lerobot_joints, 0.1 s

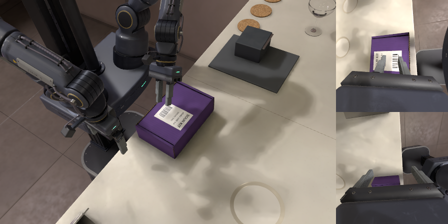R joints -40 -1 -42 111 -22 70 99, 351 -292 183, 0 0 -100, -100 6 0, 110. L joints 7 31 48 119 -43 27 -33, 380 -59 132, 20 -54 -81, -95 10 -30, 34. Torso joints 495. Base. Camera 833 -559 940, -40 46 -79, 82 56 -10
{"right_j1.pos": -40.1, "right_j2.pos": -0.5, "right_j3.pos": -42.3, "right_j4.pos": 110.9, "right_j5.pos": -21.8, "right_j6.pos": 70.0, "right_j7.pos": 98.8, "right_grip.pos": 100, "left_j1.pos": 7.0, "left_j2.pos": 31.3, "left_j3.pos": 48.1, "left_j4.pos": 119.3, "left_j5.pos": -43.2, "left_j6.pos": 26.7, "left_j7.pos": -33.2, "left_grip.pos": 31, "t1.pos": 494.6, "forward.pos": 0.0, "left.pos": 0.0, "turn_left.pos": 0.0}

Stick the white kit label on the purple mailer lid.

{"right_j1.pos": -40.1, "right_j2.pos": -0.5, "right_j3.pos": -42.3, "right_j4.pos": 110.9, "right_j5.pos": -21.8, "right_j6.pos": 70.0, "right_j7.pos": 98.8, "right_grip.pos": 100, "left_j1.pos": -0.3, "left_j2.pos": 33.5, "left_j3.pos": 45.2, "left_j4.pos": 112.2, "left_j5.pos": -42.0, "left_j6.pos": 39.7, "left_j7.pos": -30.4, "left_grip.pos": 31, "t1.pos": 494.5, "forward.pos": -0.1, "left.pos": -0.2, "turn_left.pos": 0.0}
